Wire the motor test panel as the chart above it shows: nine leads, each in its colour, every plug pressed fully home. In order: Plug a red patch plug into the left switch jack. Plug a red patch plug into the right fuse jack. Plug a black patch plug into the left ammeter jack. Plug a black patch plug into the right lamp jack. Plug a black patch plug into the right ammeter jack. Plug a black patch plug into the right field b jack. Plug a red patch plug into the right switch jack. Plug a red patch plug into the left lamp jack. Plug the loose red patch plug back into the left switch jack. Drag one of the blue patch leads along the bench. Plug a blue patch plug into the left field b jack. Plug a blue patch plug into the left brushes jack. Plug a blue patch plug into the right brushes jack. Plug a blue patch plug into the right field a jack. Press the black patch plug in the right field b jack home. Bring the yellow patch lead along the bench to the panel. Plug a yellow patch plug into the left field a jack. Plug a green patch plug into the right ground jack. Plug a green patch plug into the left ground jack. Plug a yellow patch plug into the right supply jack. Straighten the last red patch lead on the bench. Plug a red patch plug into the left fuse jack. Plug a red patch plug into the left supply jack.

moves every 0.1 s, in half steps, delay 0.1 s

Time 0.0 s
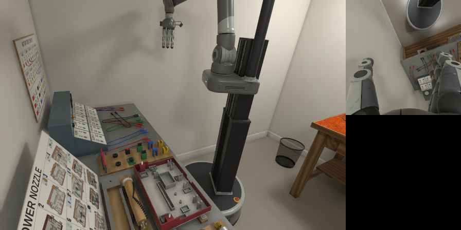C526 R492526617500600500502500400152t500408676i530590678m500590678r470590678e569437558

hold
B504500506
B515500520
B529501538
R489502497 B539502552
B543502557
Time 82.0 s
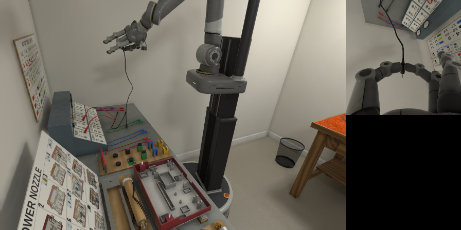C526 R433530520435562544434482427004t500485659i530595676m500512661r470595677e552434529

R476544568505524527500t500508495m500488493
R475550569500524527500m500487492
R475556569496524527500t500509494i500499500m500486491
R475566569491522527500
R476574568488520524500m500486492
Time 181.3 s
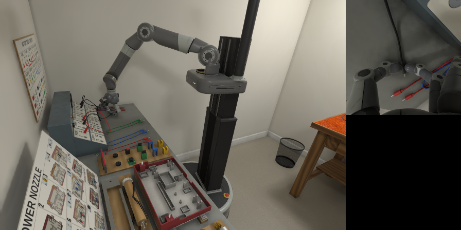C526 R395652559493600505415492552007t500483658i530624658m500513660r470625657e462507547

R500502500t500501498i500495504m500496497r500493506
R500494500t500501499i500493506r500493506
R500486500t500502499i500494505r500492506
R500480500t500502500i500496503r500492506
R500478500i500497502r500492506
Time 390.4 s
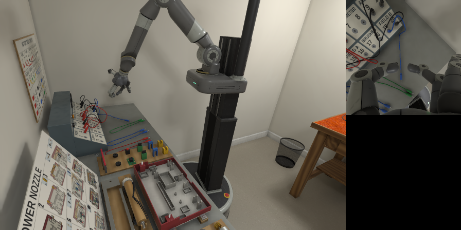C526 R409609544464592517537497593020t500477658i530621660m500520660r470624657e487463520

R525514487498510465500i500503497
R525520487495508464500e474524545
R525526487493508463500
R524530490491508464500i500503497
R522534491487506466500
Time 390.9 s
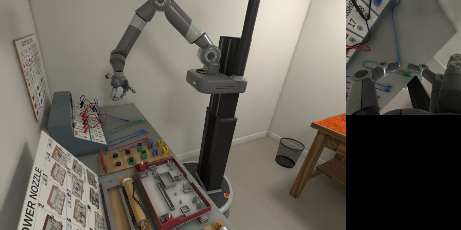C526 R418614541497599516542486590020t500477658i530620661m500520660r470624657e482467529

R520536492487506466500i500503497
R520540494485506467500i500503497
R519540493485506470500i500503497
R515536494486506473500i500503497
R512530496489504479500
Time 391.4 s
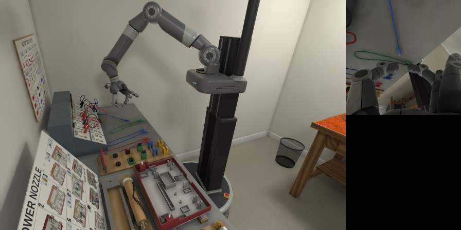C526 R424624538528596504543484589020t500477658i530617664m500520660r470624657e472482537

R508526498492502484500
R504520500494502488500
R503510501496502493500
hold
hold
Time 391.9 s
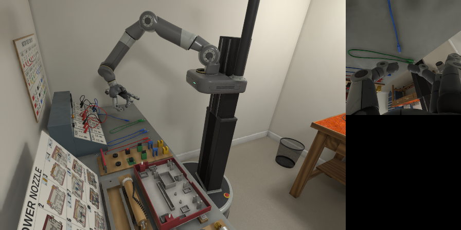C526 R426629538539592497543484589020t500477658i530616665m500520660r470624657e466493541

hold
R499522498495496487500
R499544498491494473500
R499556498489492470500
R501554497487492471500
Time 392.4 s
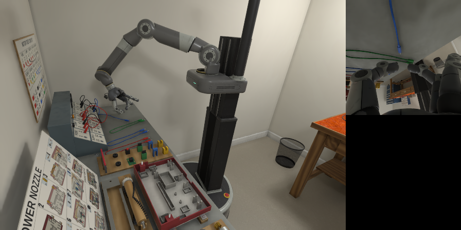C526 R426635537551586495538483591020t500477658i530616665m500520660r470624657e463503541

R505548497488494472500
R504546498489494474500
R502542499493496481500
R502536499
R502526499i500506495
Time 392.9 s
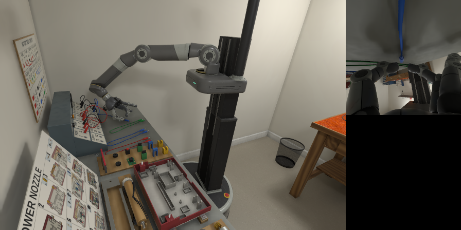C526 R427647537569572491529484594020t500477658i530616665m500520660r470624657e459536540

R503520501500500500500
R500516500
R498510501i500505496
R499508503t500504501i500507494m500496500
R499508503
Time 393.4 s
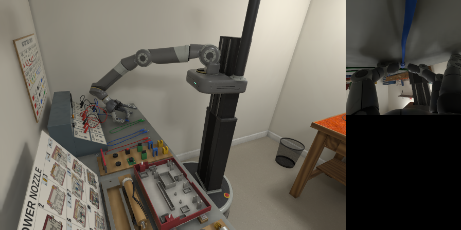C526 R427650536569572490529485594018t500478657i530620662m500520660r470624657e459543539

Rm500496500
Rt500503501m500496500
Rm500496500
Rt500503501m500496500
Rt500503501m500496500
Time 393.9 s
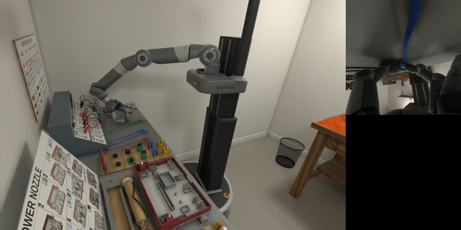C526 R426651536568572490529485594008t500483657i530625657m500514660r470624657e459543539

Rt500503501m500496500
Rt500499501m500499500
Rt500500499i500498502m500497498r500497502
R505504504t500501499i500494505m500496497r500493506
R505498504t500502499i500491508m500495497r500493506
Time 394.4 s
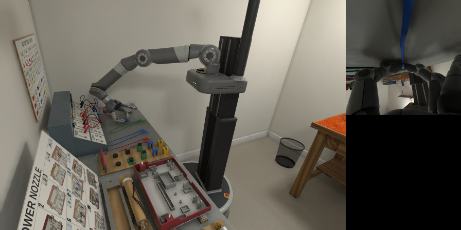C526 R426651536568572490530485594005t500483657i530624657m500512660r470623659e459543539

R504488503i500491507r500492506
R500480500t500502500i500492506m500497499r500492506
R500476500i500495503m500498499r500492505
R500474500i500496502r500493504
R500474500i500497502r500497502e498476505
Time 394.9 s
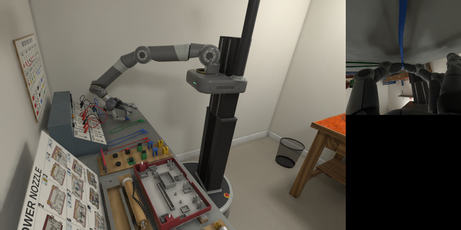C526 R427646537569572491529484594005t500483657i530612667m500512660r470611667e459538540

Re501486506
R502496499
hold
hold
R500498500t500502499i500501499m500496498r500501499
R500496500t500504498i500498501m500493497r500499501
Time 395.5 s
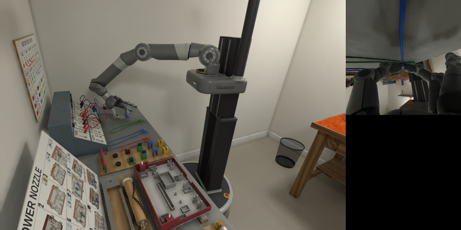C526 R427644537569572491529484594005t500484658i530610668m500512660r470609668e459534540

R500492500t500506497i500495503m500490495r500494503
R500488500i500492505r500492505
R500482500t500507496i500492505m500490494r500492505
R500472500i500493504r500491504
R495446503498498510500i500495503r500494503
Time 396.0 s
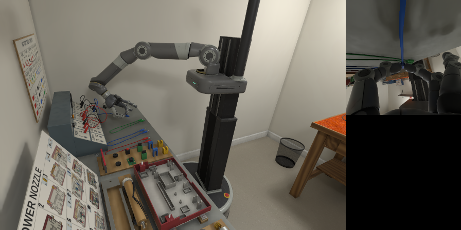C526 R427641537569572491529484594005t500484658i530604672m500512660r470603672e459532540

R489424505497498520500i500496502r500496502
R481412507497498529500t500508495m500487493r500498501
R475412504497496533500t500510495m500485492e535368520
R467422497499496534500t500511494i500498500m500483490r500498501e539384516
R466438490500496536500t500512493m500481488
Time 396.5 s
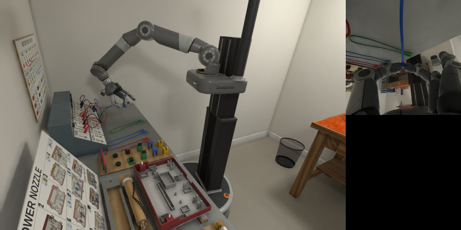C526 R422621538553584490530493595005t500484658i530598675m500511660r470596676e464502544

R466458486502498535500t500510494i500497501m500485491r500498501
R468476485502500535500i500497501
R471490483502502535500t500511493i500498501m500483490
R474498484505504536500t500512492m500481488
R478504484506504538500t500514491m500479486
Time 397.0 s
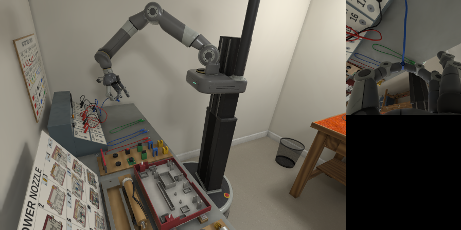C526 R413612534522597492529501596004t500484658i530594676m500511660r470594677e473481544

R481506485505504536500m500478486
R485508488505504536500
R486512489503504537500
R487514488503504537500
R487514488506506538500
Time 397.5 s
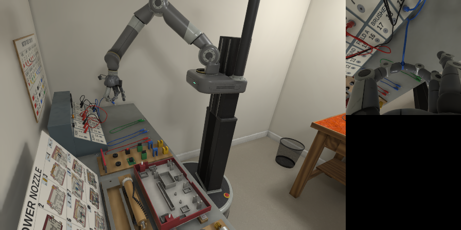C526 R406614530488599496531508595004t500484658i530594676m500511661r470594677e480471540

R490514489506506538500
R490514489505504536500
R490514489505502536500
R490516489504504538500
R491516491504504538500e488532407
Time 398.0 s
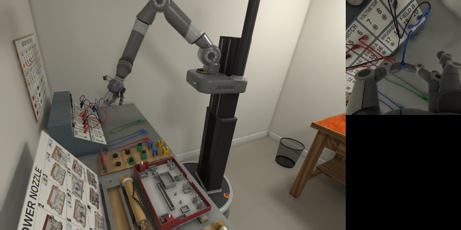C526 R402617527455589500531515594004t500484658i530594676m500511661r470594677e481469526

R489516492506504538500e486542411
R489518492506504538500e481552424
R490520494506504538500e478562435
R489522492506504538500
R488522490506504538500
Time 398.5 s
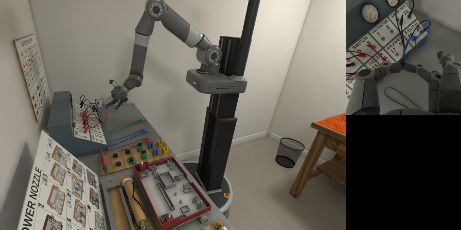C526 R399621525427568505527523593004t500484658i530594676m500511661r470594677e477480506

R488524490506504538500
R488526490506504538500
R486528489506502538500t500515491m500477485
R486532489505502536500
R488534490503502532500e482604478
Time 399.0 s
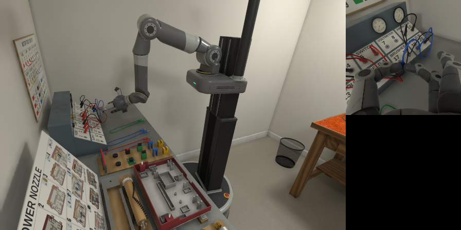C526 R395626522409540509521527594004t500484658i530594676m500511661r470594677e469502497

R488530490504502529500
R489526492503502523500
R490524494502502517500
R494514496501502511500t500513492m500480487
R499506498t500510494i500498501m500485491r500498501
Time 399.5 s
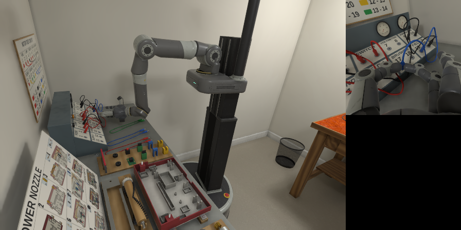C526 R391633520402517512516529594004t500484659i530594676m500511661r470594677e466524493

Rt500508495m500488493
Ri500499500r500499500
Ri500501500r500501499
hold
R495496503
R482490509
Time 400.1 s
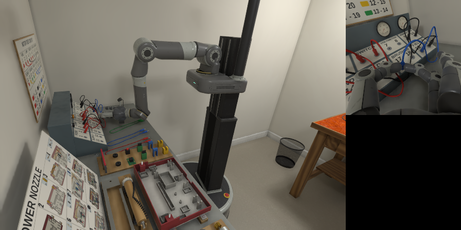C526 R391633519402515512516529594004t500484659i530594677m500511661r470593677e466526493

R472486512
R473490509
R479496504
R489502501
R496508500
